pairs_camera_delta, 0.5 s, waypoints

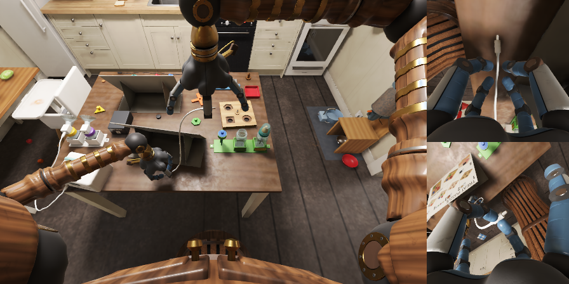R -17 -102 570, 1 53 85, 5 84 -53, 6, tips 0 -13 163, 116 0 177, 0 12 163, -116 0 177. L -248 150 943, 17 52 84, -76 -47 44, 32, tips 0 26 179, 26 0 179, 0 -26 179, -26 0 179. Base. Head 0 57. Camera 938, 0 -54 -84

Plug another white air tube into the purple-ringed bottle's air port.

R: position x=-9 y=-3 z=-6 rotation rx=+0.0 ry=-0.5 rz=+0.0 grip=-6 thumb thumb_x=+0 thumb_y=+5 thumb_z=-3 index index_x=+1 index_y=+0 index_z=+0 middle middle_x=+0 middle_y=-7 middle_z=-4 ring ring_x=+0 ring_y=+0 ring_z=+0 | L: position x=+0 y=+0 z=+0 rotation rx=+0.0 ry=-0.1 rz=+0.0 grip=+1 thumb thumb_x=+0 thumb_y=+0 thumb_z=+0 index index_x=+0 index_y=+0 index_z=+0 middle middle_x=+0 middle_y=-1 middle_z=+0 ring ring_x=+0 ring_y=+0 ring_z=+0 | base forward=+0 left=+0 turn_left=+0.0 | head pan=-0.1 tilt=+0.0
